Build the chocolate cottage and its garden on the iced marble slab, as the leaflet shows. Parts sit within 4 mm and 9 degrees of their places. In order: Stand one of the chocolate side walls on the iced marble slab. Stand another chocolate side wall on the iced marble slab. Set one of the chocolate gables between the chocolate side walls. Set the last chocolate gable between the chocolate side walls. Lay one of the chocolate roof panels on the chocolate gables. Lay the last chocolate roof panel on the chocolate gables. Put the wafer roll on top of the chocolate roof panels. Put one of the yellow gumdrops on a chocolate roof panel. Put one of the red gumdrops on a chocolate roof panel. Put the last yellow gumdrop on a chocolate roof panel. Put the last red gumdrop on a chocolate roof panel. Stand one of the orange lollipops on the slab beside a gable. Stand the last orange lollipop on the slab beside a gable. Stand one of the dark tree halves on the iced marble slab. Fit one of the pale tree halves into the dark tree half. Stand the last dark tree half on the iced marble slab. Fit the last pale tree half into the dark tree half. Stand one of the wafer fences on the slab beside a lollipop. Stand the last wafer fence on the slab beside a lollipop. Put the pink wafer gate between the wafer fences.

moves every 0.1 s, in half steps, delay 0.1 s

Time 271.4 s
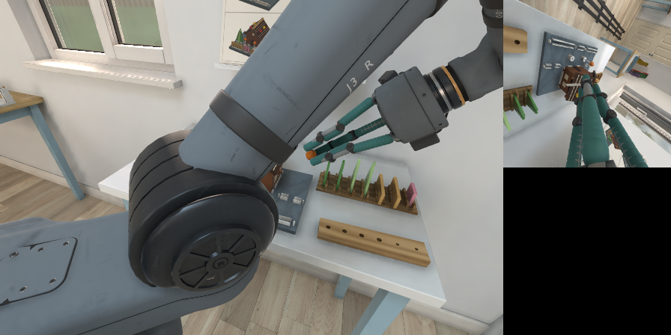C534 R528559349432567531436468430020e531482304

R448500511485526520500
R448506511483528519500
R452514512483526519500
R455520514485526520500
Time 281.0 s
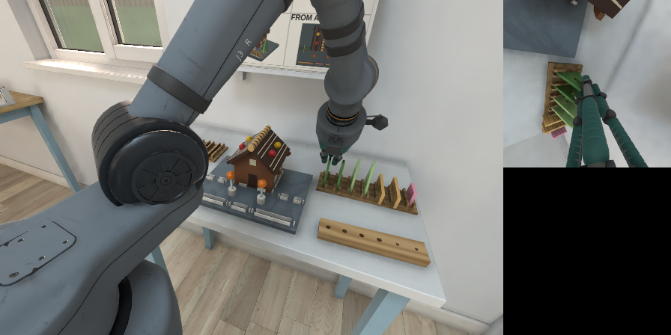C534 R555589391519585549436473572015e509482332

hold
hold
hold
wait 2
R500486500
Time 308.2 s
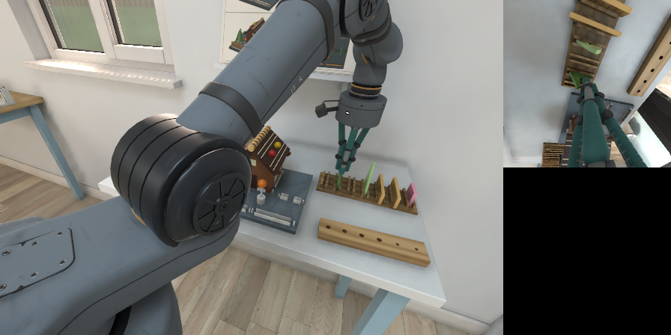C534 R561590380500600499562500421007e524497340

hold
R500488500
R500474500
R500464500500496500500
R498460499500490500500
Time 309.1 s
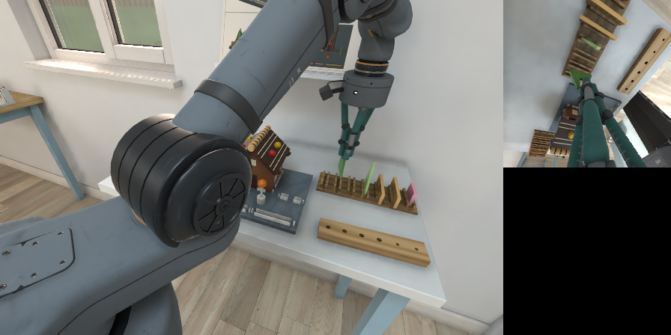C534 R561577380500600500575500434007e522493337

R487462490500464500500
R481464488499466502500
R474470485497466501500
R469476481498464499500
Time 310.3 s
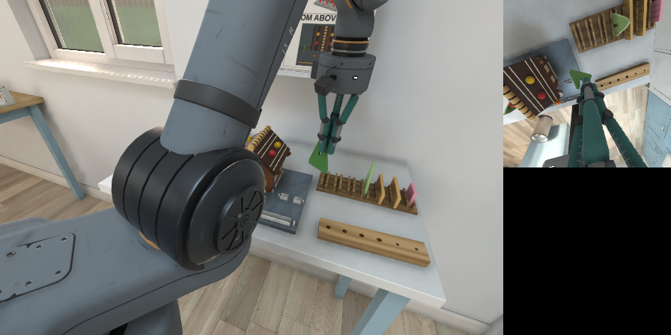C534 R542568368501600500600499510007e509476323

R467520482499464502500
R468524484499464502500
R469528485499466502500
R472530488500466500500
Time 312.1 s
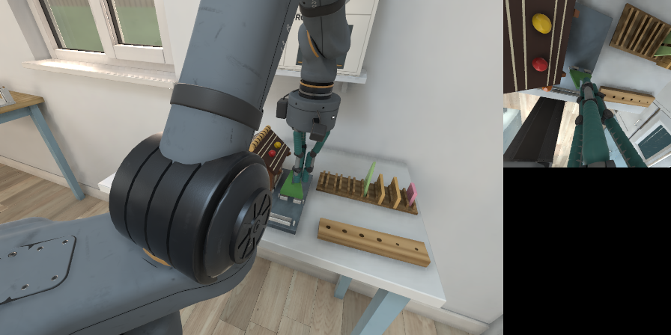C534 R528585362499600500579501562007e506475321

R499502502
R499506502
R499508502
R500510500
R500512500501498498500
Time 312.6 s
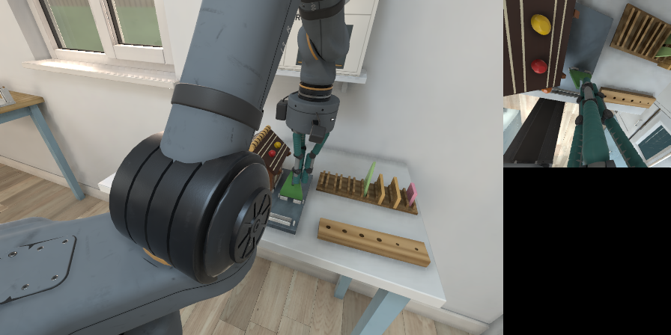C534 R528586363499600499579501562007e506476322

R500512500
R500508500500500500500
hold
hold
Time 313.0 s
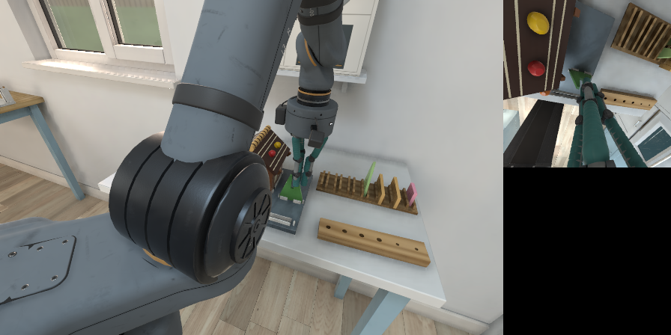C534 R528588363500600500578500562007e507477323

R500500500
hold
hold
R500500500500500500508
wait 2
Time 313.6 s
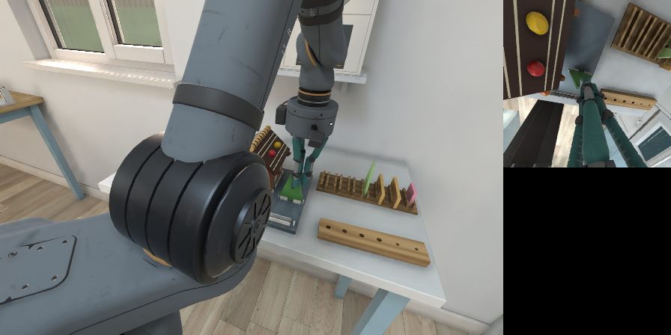C534 R528588363500600500578500562009e507477323

hold
hold
hold
R500486500
R500470500500500500504
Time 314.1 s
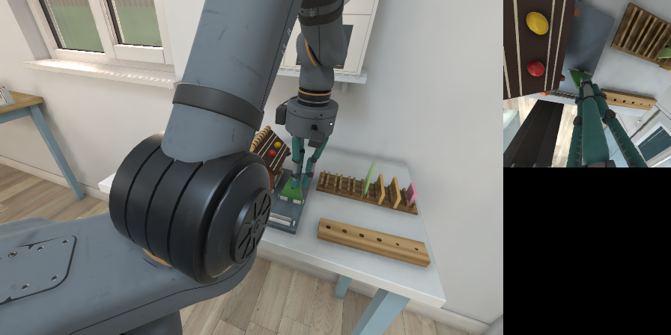C534 R528588363500600500578501562016e507477323

R504456500500496500500
R514448502501492498500
R544450510501484498497
R577456517503476497500
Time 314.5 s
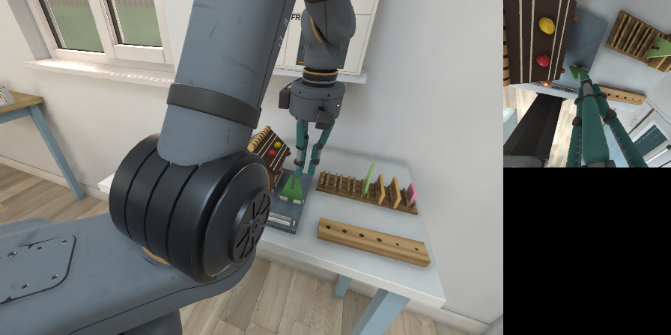C534 R531578363501600500575499566020e505474319

R599468522503472497500
R605480523503472497500
R607490523506472496500
R610494522507472494500
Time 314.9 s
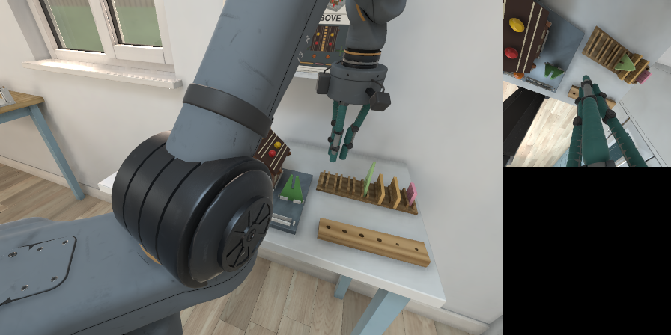C534 R552571368502600503560496580017e514478321

R608502522507472494500
R603510524504472495500
R580524521504478495500
R552534515504484495500
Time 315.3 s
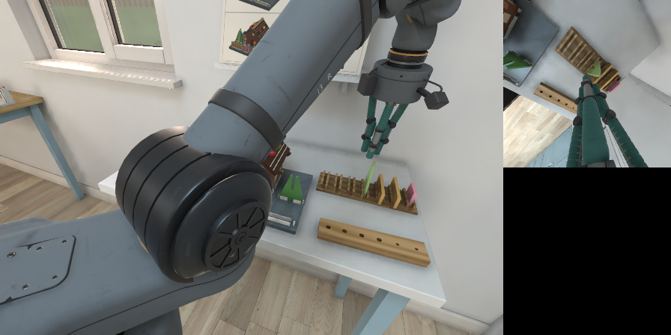C534 R574572373502600508542492590017e528491327

R527526509
R509514504
R503508503
R501506503
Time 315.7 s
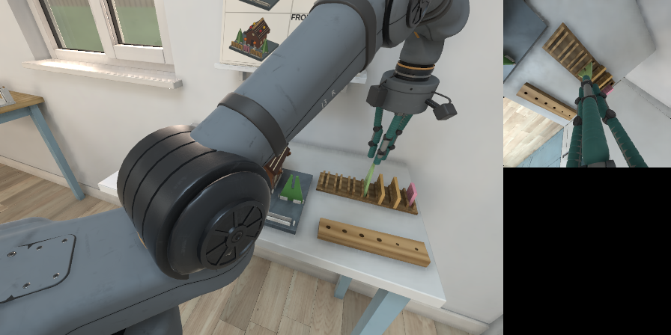C534 R579577375503600509537490592017e532498329

hold
hold
R500500500
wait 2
R500506500
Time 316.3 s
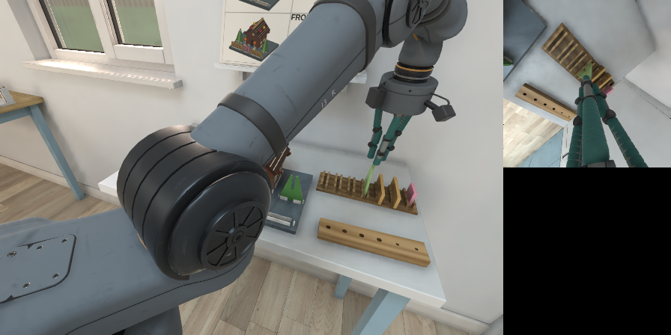C534 R579578375504599509537490592017e532498329

R499512502499498502500
R501518503
R503522503
R501522503
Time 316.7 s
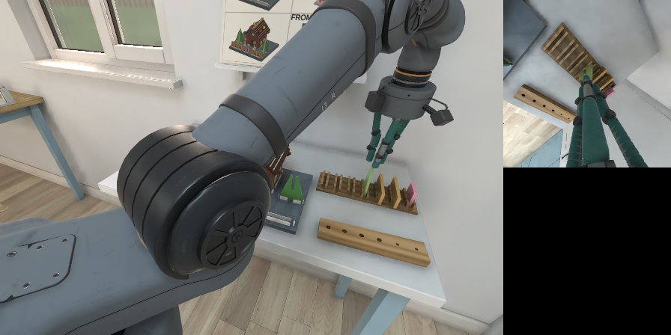C534 R579581375503600509537491593017e533500329

R501518503
hold
R500502500
hold
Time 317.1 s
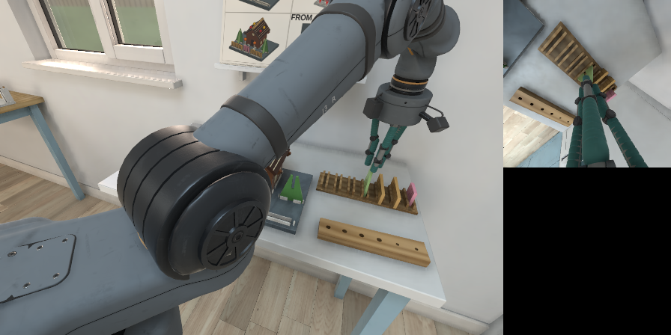C534 R579584376503600509537491593017e534501330

hold
R500500500500500500490
hold
hold
hold
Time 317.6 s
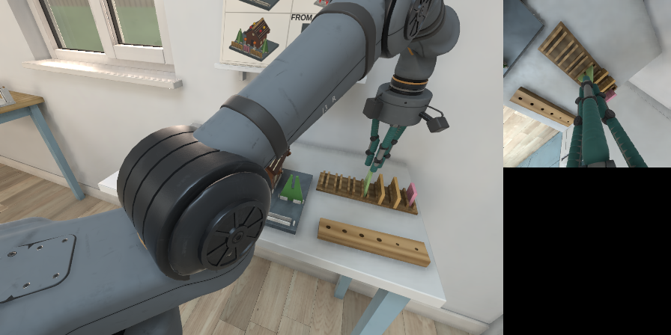C534 R579584376503600509537491593011e534501330

hold
hold
hold
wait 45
R500488500
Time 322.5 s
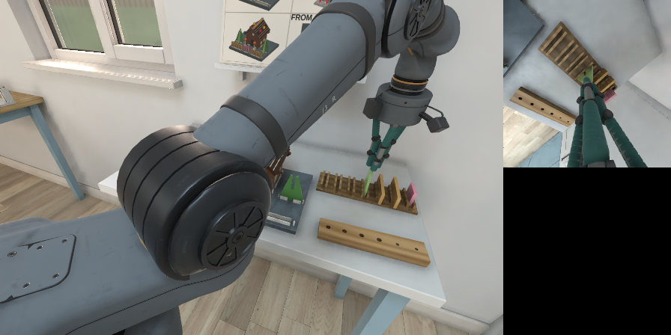C534 R579584376503600509537491593007e534501330

R500472500
R496456498
R488446493
R467436486
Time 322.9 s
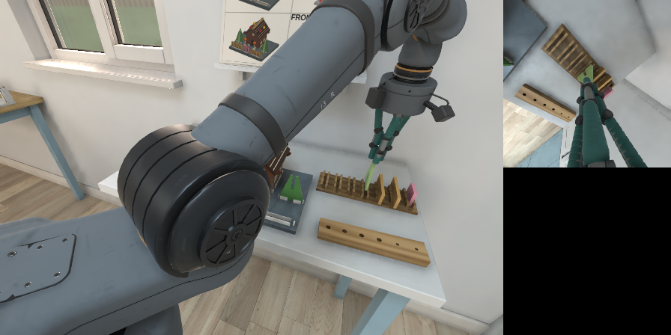C534 R578577376503600509537490593007e533499329

R445430481
R424438479500500500500
R412450478
R405462478
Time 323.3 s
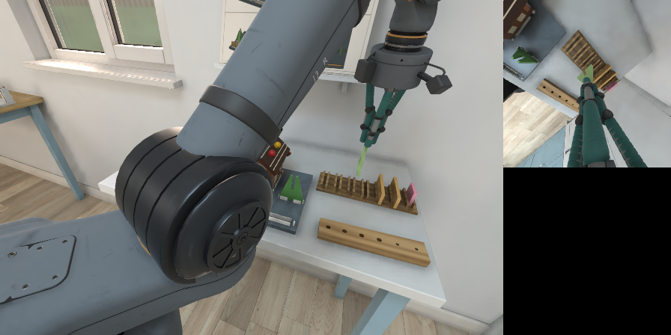C534 R563562371504599510537489592007e519481321

R400470480
R398476479
R398482479
R397490481e446470458
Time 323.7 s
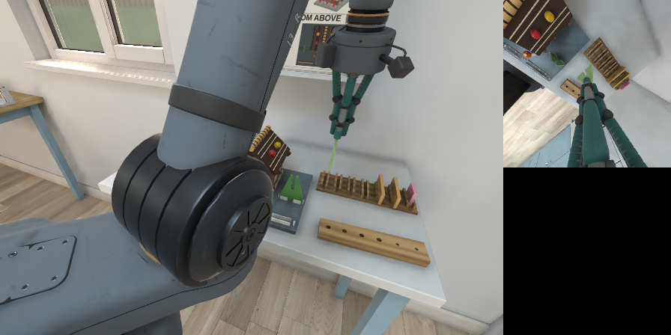C534 R544556367504599510537489592007e508472314

R401498482
R428512485
R454526491499500502500
R477524497
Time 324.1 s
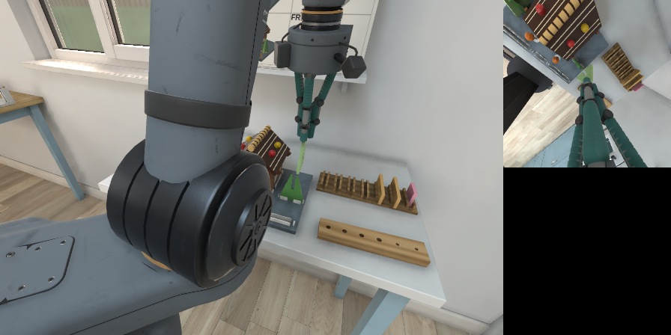C534 R526557363504599510537489592007e497467306

R494514500
R498508499
R500506500
R500504500
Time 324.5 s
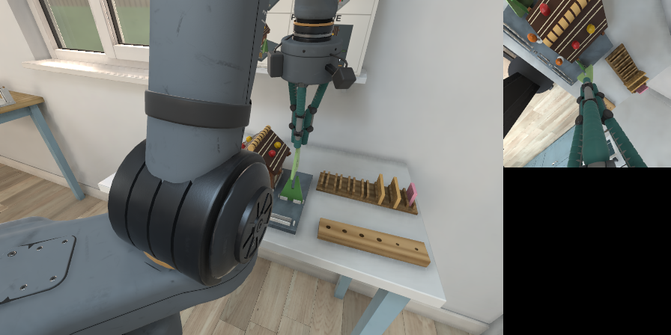C534 R524560363504599509537490592007e496467305

hold
hold
hold
R502504501
R504510502498500499500
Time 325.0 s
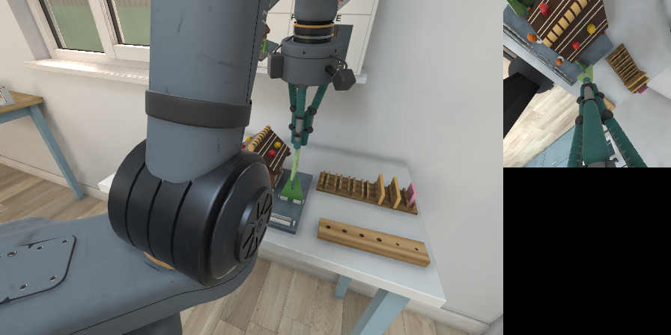C534 R524561363504599510537490592007e497467306

R504512502
R502514501
R499518497
R499522497
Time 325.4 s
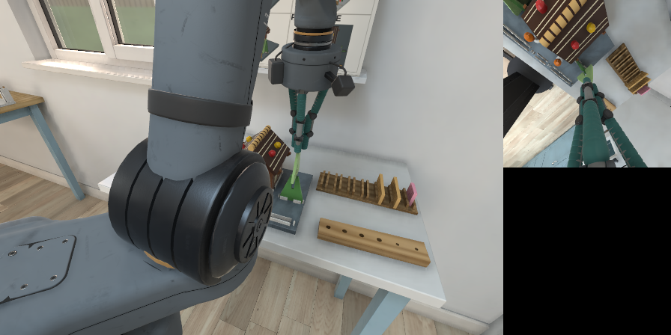C534 R525564363504600509537491593007e497467307

R500526500
R499528502
R499524502
R500520500
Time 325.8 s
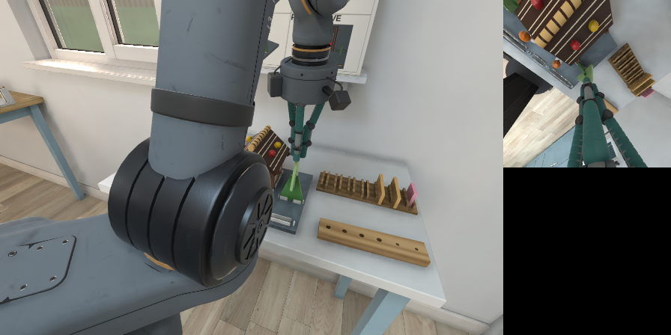C534 R525570363504600508537491593007e498468309

R500516500
R500512500
R500510500
R500510500
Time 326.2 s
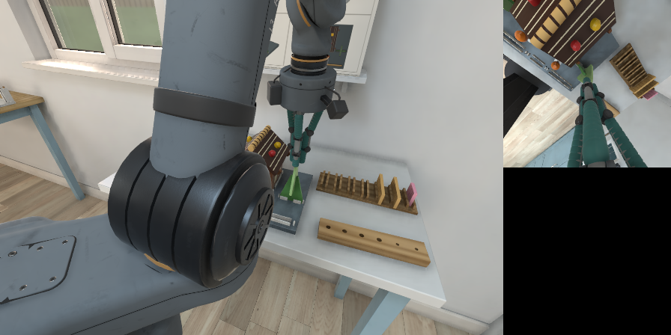C534 R525573363504600509537491593007e499469310

hold
R500502500
hold
hold
R500508500499498502500
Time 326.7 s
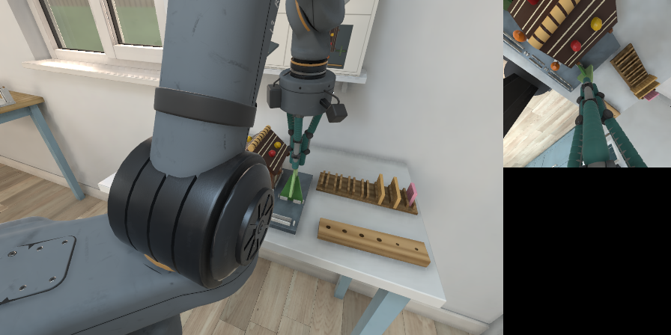C534 R525574363504600509537491593007e500469311

R498518499
R500524500
R499528502
R500524500
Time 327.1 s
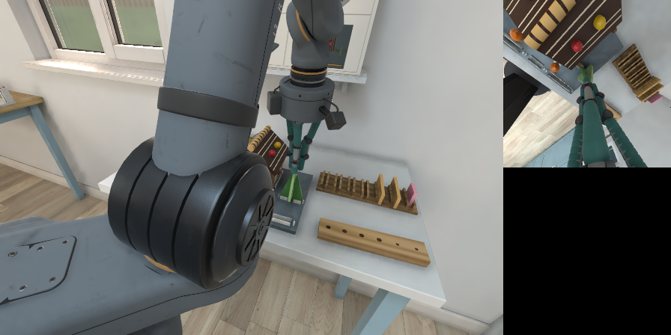C534 R524578363503600508536491593007e501470313

R500518500
R500512500
R500508500
hold
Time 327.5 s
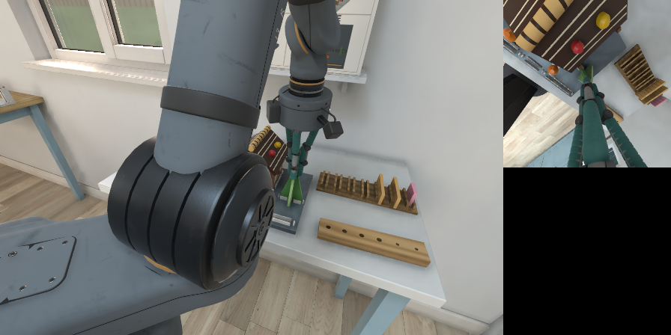C534 R524582363503600508536491593007e502471315

R500502500
hold
hold
R500502500500500500509
hold
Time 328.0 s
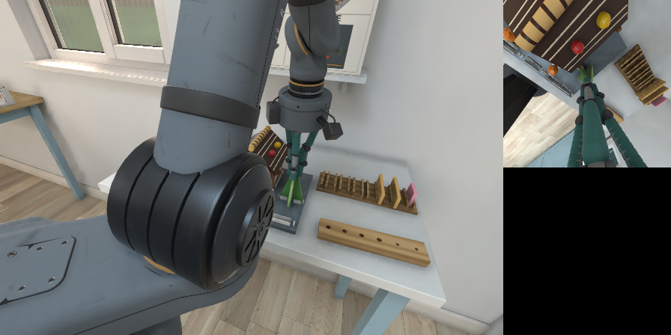C534 R524582363503600508536491593008e502472315

hold
hold
hold
hold
R501486498500500500510
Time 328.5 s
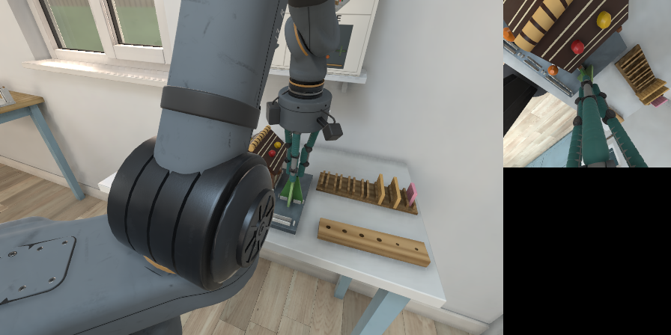C534 R524583363503600508536491593017e502472315

R499472497500502500500
R499458497502508501500
R502452496502514501500
R512442498503524503500
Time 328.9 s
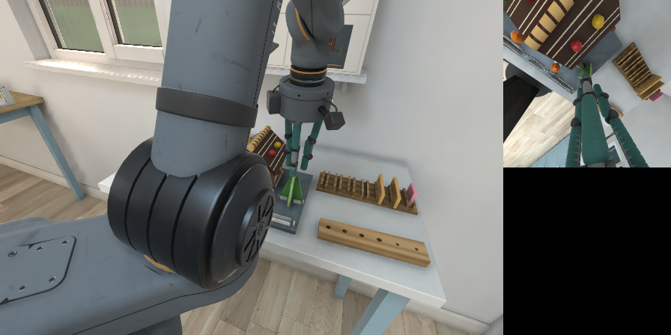C534 R524576362503600509540490591027e500470312

R522438500502532505500
R539446501502534505500
R553456503503536503500
R563468505503536503500
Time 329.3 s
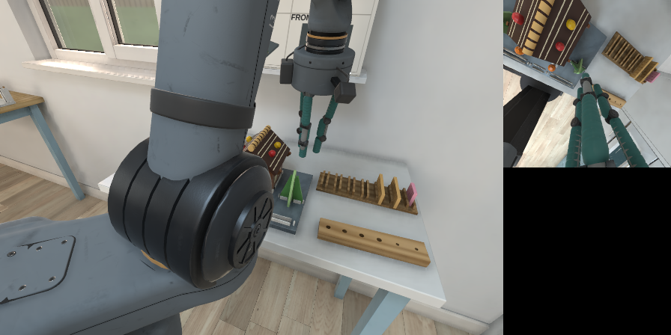C534 R532562362503599511563490577027e500468307

R569480507505536504500
R572490509505536504500
R573496507503534503500
R573502507503534503500
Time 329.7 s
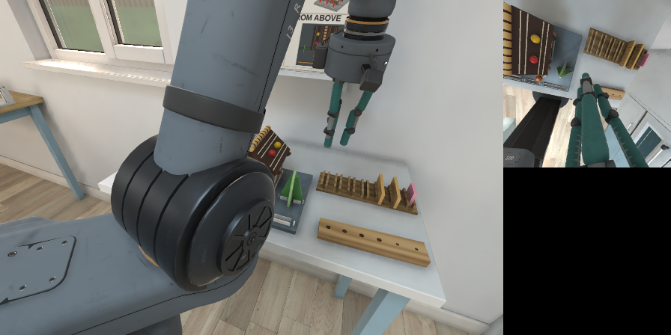C534 R546559364502599513580491559027e506470310

R572506509505536504500
R572510509506536502500
R570514508504534502500
R570518510504536502500
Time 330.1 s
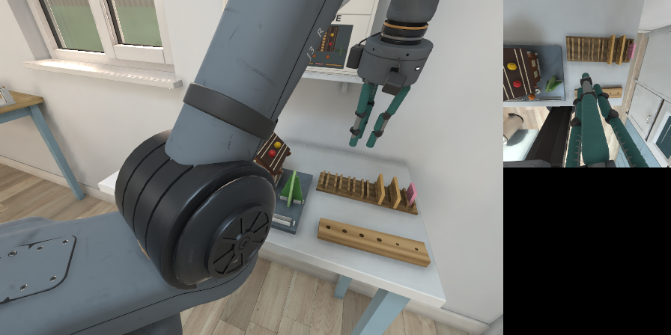C534 R564561366502599515594493532027e519478315

R567524511506536502500
R565532510506536502500
R561538510506534502500
R554548512506534502500
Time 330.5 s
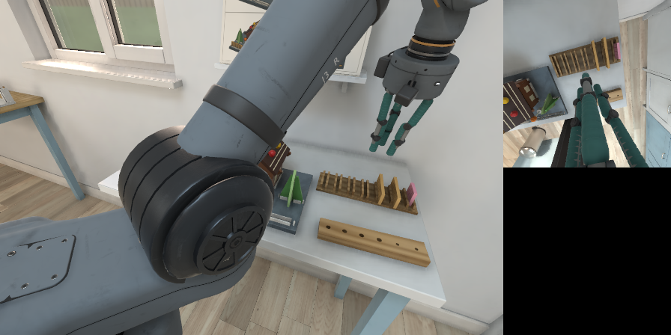C534 R576567368503599516600495508027e527485319

R547554511506536502500
R538560512504536502500
R531562513504536502500
R523564512506534502500
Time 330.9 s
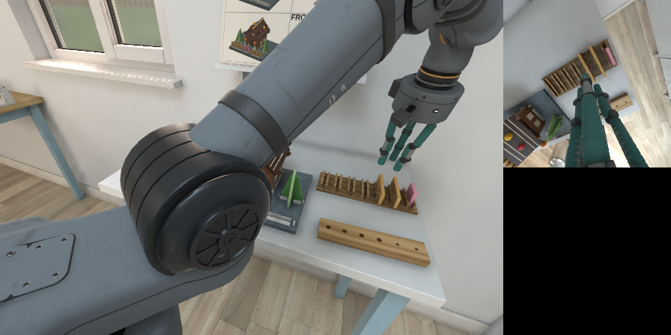C534 R586579370505598517598499481027e534495323

R516562509506530500500
R508548506503518499500
R502534505501508498500
R500518504
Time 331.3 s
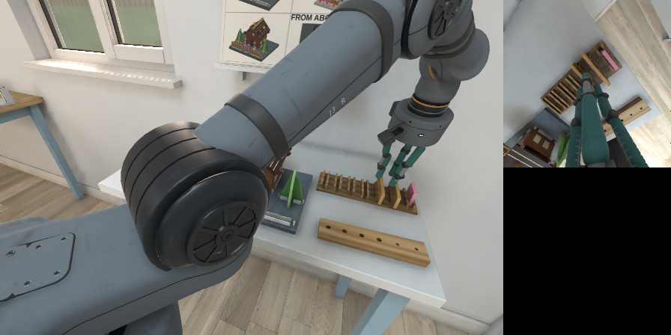C534 R589591372507598519593500463027e538501325

hold
hold
hold
hold
R499506502
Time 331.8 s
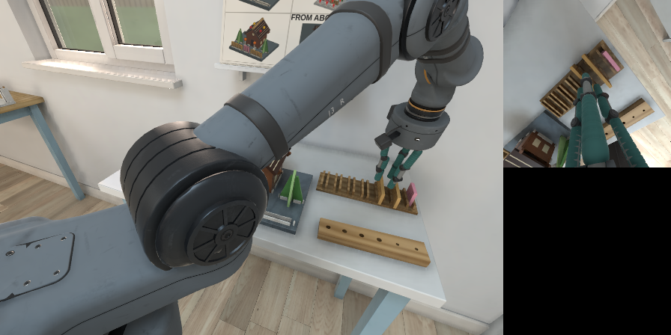C534 R589592372508598519593500462027e538501325

R501512503
R500520504
R502524505
R502524505
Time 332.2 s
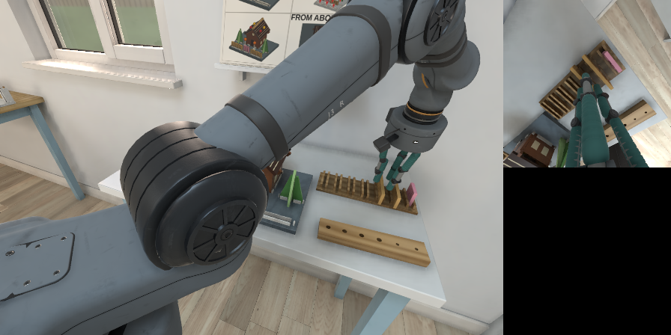C534 R589595373508598519593500463027e538502326

R503518503
R501510503
hold
R500500500
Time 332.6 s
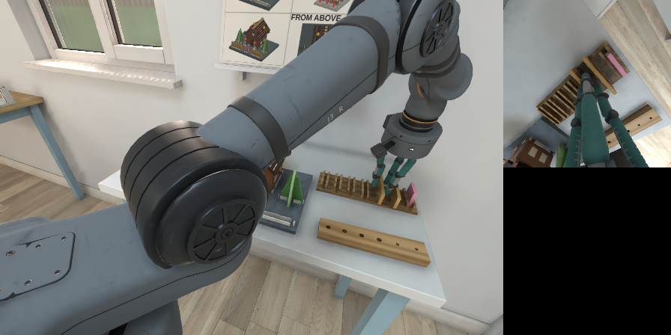C534 R589599373508598519593500463027e539505327

hold
R501500498500500500485
hold
R500500500
hold
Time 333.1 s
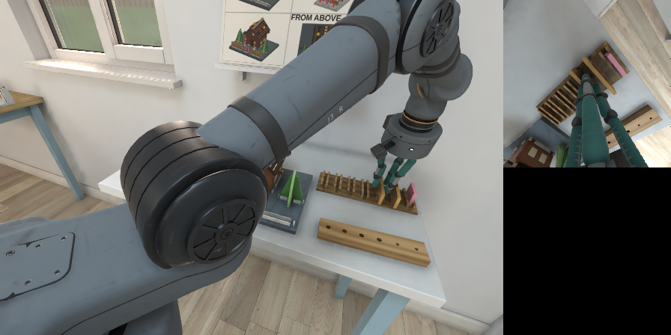C534 R589599373508598519593500463019e539505327

hold
hold
R500500500500500500496
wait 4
R500486500
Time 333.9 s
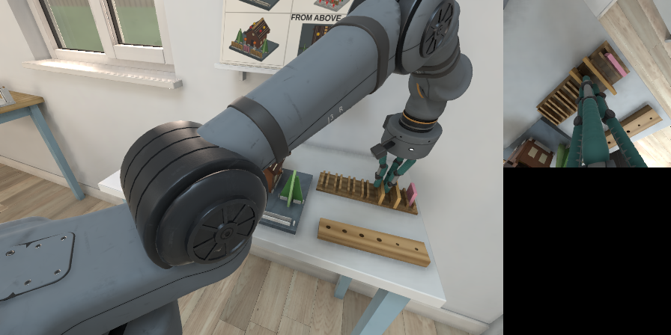C534 R589599373508598519593500463014e539505327

R498470499
R496456498500496500500
R493444497499490502500
R484426491499480502500
